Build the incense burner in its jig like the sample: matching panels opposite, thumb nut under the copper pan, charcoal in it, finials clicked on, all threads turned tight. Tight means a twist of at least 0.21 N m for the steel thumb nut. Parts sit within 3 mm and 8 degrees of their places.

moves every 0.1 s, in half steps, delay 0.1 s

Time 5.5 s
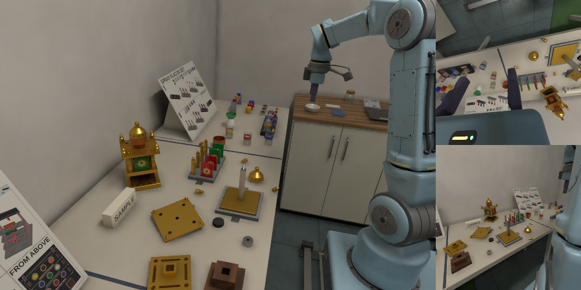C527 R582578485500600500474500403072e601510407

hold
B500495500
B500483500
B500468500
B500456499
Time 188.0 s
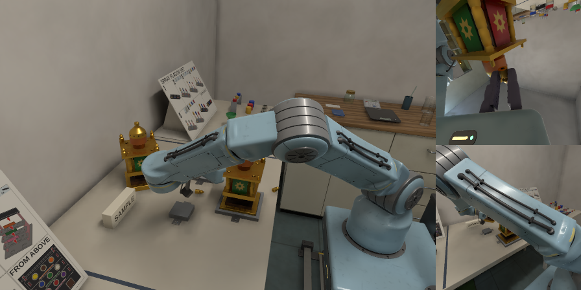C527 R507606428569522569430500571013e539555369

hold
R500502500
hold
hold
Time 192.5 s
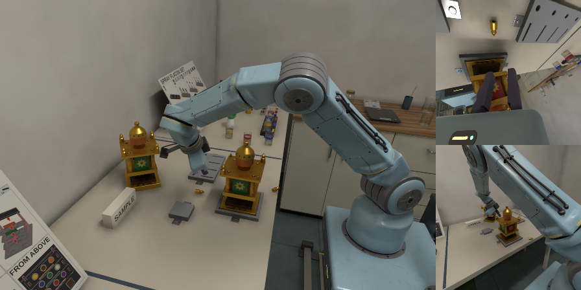C527 R493622445527591531481474595024e543539394

R486580516465534554500
R490568515468528542500
R495550507478520527500e506498563
R497530504488510515500e503500539
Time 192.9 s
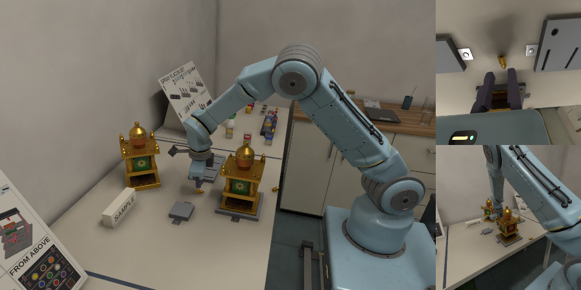C527 R490638448497600504511496599024e545536409

R500514500
hold
hold
hold
R498512498
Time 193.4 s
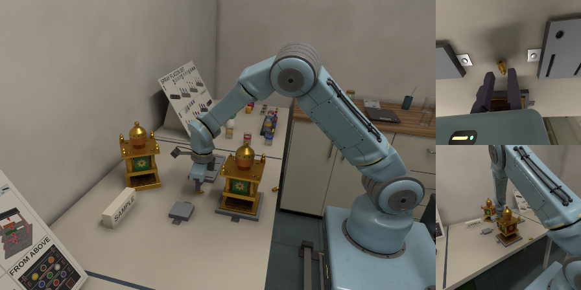C527 R490641448493600501514500599024e545537414

R499522496500500502497
R499528496
R500524498502498500496
R498516498
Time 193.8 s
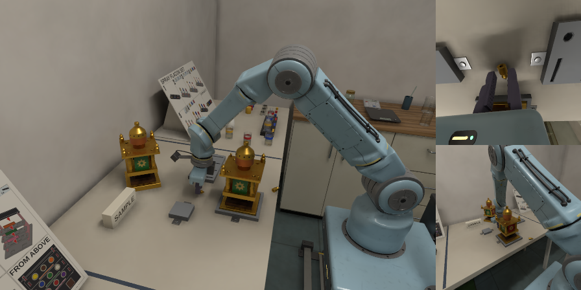C527 R490645448492600501513500599021e543538415

R499508496500500500500
hold
hold
R500500500500500500482
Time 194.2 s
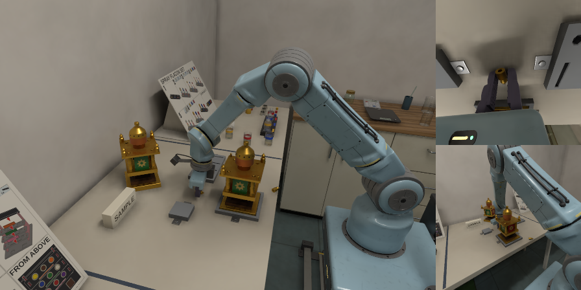C527 R490647447493600501513500599018e542539414

hold
hold
hold
hold
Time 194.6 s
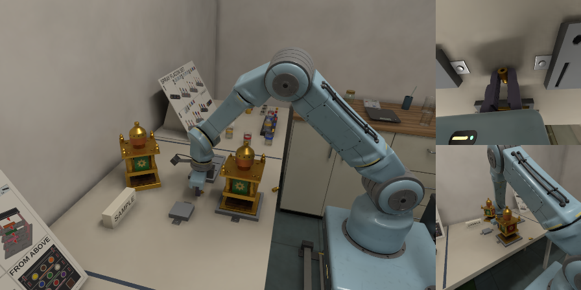C527 R490647447493600501513500599013e542539414

hold
R500490500
R502476498504498499500
R504450497513488496500
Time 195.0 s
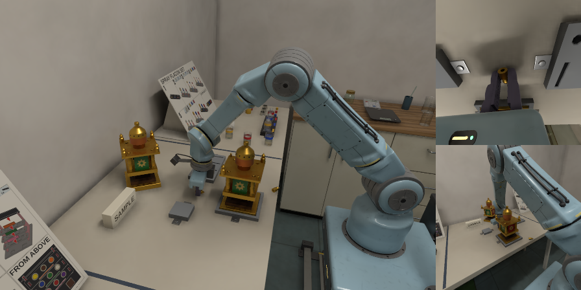C527 R490646447493600501513500599013e543539414

R507428495521480491500
R511406493532470484500
R515396490541462477500
R515390490546458472500
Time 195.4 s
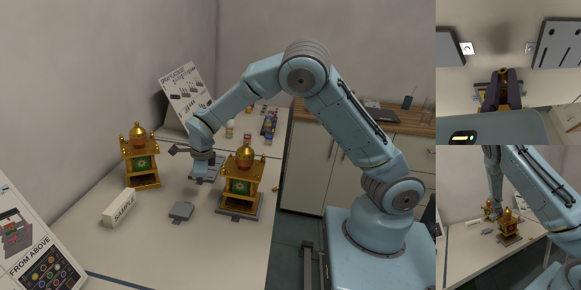C527 R491631446498599516497484599013e549533404

R515386490547458468500e541478431
R518386488545462466500e540482441
R522394485543464461500e536486442
R536414474544464457500
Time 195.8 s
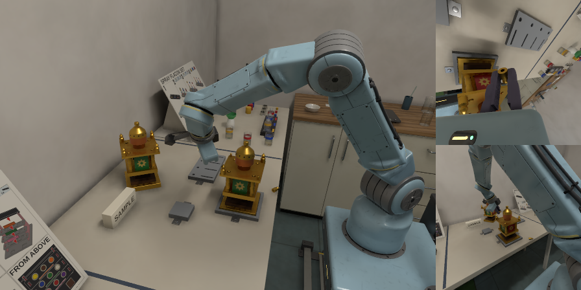C527 R495607444508587549462458582013e558527389

R555436465542468453500
R575462453541472449500
R586482445541474447500
R588496441540478445500
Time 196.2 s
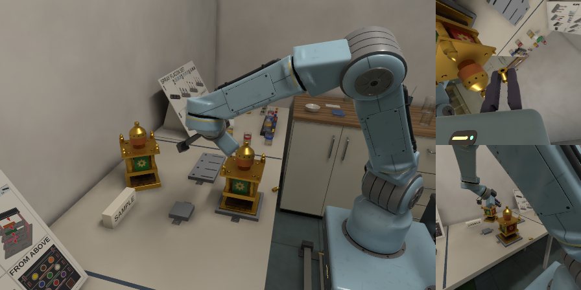C527 R507593436518563576429455554013e567525375

R584508442538484444500
R573530449536488442500
R560550455534490442500
R540558469528494453500
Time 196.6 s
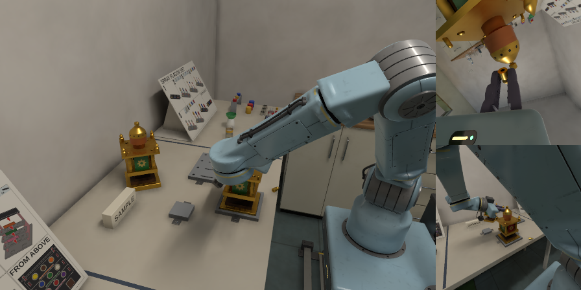C527 R525595425525530592408478532013e573530359

R527556481521498466500
R513540492511500479500
R504522497503500492500
hold
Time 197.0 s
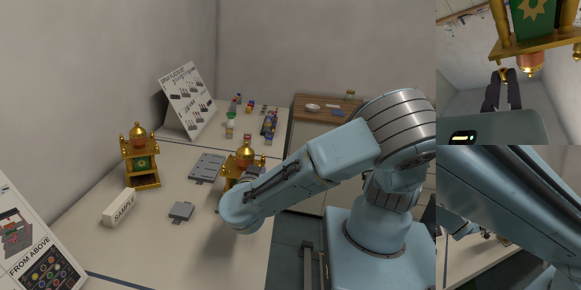C527 R531606420527507596404498527013e567543347

hold
hold
hold
R500504500500500498500
R498508500502498498500
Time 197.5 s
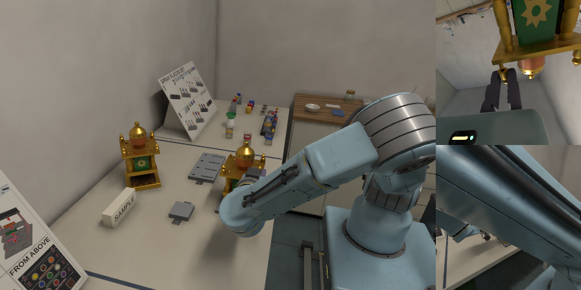C527 R531607420527507596404499527013e567544346

R498510500502498498500
R500510500
R500510500
R500510500
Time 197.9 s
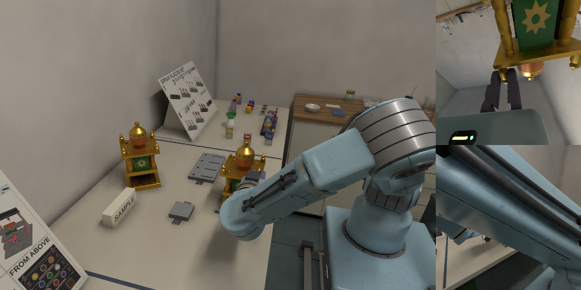C527 R531609420526506596403500526013e566545345

R500506500
hold
hold
R500504500
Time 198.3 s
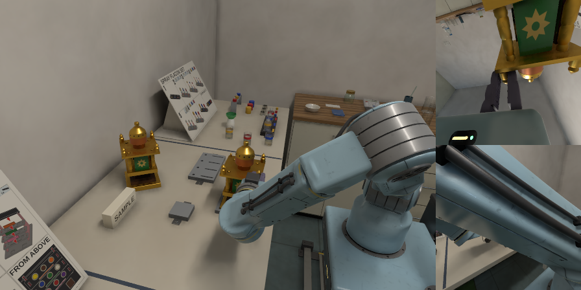C527 R531610420526506596403500526013e565546345

R500508500
R500508500
R500512500
hold
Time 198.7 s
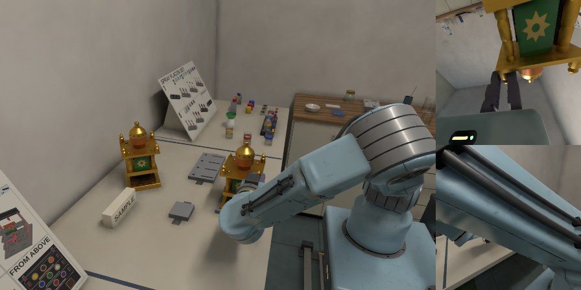C527 R531611420526505596404500526013e564547345

hold
hold
R500506500
R500502500498500502510
R500502500498500502508
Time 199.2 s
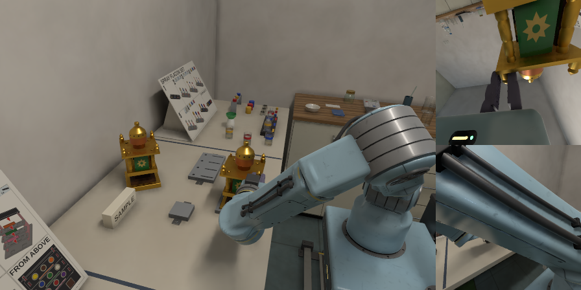C527 R531611420526505596404500526013e564547344

hold
hold
hold
hold
R498496498
